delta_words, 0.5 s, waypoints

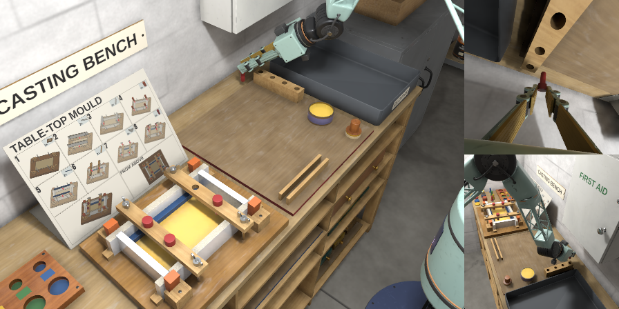R 46 894 1373, -74 62 25, -33 0 -95, 24. Camera 996, 0 70 72, 100 0 0

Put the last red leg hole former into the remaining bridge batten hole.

R up 80 near 144 tipnear 6 cw 3 tipright 17 close 6
